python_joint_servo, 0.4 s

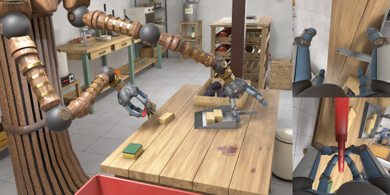R joints 29 36 -106 122 1 -89 109, 499 151 108, 57 27 -77, 78 -45 42, 25, tips 0 -23 175, 20 5 174, 4 21 174, -21 -3 174. L joints -8 81 122 45 -83 -30 7, 1003 430 83, 55 14 -82, -38 -83 -40, 195, tips 0 110 179, 110 0 179, 0 -110 179, -109 0 179. Torso joints 426. Camera 1169 -1314 721, -39 87 -32, 92 39 -5
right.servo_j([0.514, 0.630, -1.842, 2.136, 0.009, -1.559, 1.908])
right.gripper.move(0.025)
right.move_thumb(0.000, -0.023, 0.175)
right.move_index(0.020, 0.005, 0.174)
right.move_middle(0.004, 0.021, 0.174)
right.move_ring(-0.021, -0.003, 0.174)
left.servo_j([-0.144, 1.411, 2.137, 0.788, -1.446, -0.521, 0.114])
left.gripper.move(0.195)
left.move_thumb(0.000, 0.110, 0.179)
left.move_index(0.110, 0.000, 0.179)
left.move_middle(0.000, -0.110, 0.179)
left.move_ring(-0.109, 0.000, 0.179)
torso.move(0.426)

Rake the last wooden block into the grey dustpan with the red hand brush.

right.servo_j([0.501, 0.623, -1.832, 2.025, 0.013, -1.453, 1.910])
right.gripper.move(0.010)
right.move_thumb(0.003, 0.001, 0.159)
right.move_index(-0.004, -0.019, 0.156)
right.move_middle(-0.019, -0.004, 0.156)
right.move_ring(0.006, 0.019, 0.155)
left.servo_j([-0.143, 1.409, 2.136, 0.786, -1.446, -0.520, 0.116])
left.move_ring(-0.110, 0.000, 0.179)
